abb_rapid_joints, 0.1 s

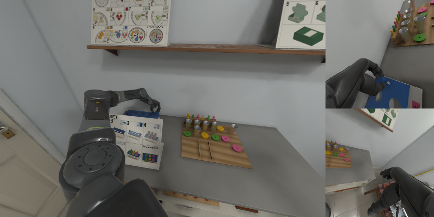R joints 126 50 -63 104 96 -115 55, 351 -233 587, 0 0 -100, 100 0 0, 96, tips 15 -12 123, 21 106 124, 4 106 125, -13 107 122, -28 104 102. L joints 76 80 -96 61 122 -40 -40, 447 644 129, 0 0 -100, -100 8 0, 14, tips 15 -32 124, 24 -60 125, 6 -61 125, -10 -43 56, -22 -42 51. Torso joints 397. Base. Head 50 35. Camera 47 70 665, 52 63 -58, 77 -64 0
T_ROB_R: MoveAbsJ [125.6,50.3,-63.3,104.2,96.0,-114.9,55.2], vmax, fine, tool0;
T_ROB_R: g_MoveTo 96.0;
T_ROB_R: Set_thumb [15.0,-12.0,123.1];
T_ROB_R: Set_index [21.1,105.7,124.2];
T_ROB_R: Set_middle [4.0,106.3,125.3];
T_ROB_R: Set_ring [-12.5,106.7,121.6];
T_ROB_R: Set_little [-28.1,104.4,102.2];
T_ROB_L: MoveAbsJ [75.9,80.5,-96.0,60.5,121.9,-39.6,-39.8], vmax, fine, tool0;
T_ROB_L: g_MoveTo 13.7;
T_ROB_L: Set_thumb [14.6,-31.9,124.0];
T_ROB_L: Set_index [23.7,-60.4,125.0];
T_ROB_L: Set_middle [6.1,-60.8,125.3];
T_ROB_L: Set_ring [-10.0,-43.2,55.7];
T_ROB_L: Set_little [-21.9,-41.5,50.8];
Set_torso [396.7];
Set_base [0.0,0.0,0.0];
Set_head [50.4,35.5];

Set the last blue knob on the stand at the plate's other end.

T_ROB_L: MoveAbsJ [77.5,79.8,-101.2,60.1,125.9,-37.0,-42.2], vmax, fine, tool0;
T_ROB_L: g_MoveTo 0.0;
T_ROB_L: Set_thumb [15.6,-44.4,120.5];
T_ROB_L: Set_index [22.7,-54.5,123.2];
T_ROB_L: Set_middle [5.5,-54.8,122.8];
T_ROB_L: Set_ring [-10.2,-43.4,55.5];
T_ROB_L: Set_little [-21.4,-41.1,51.4];
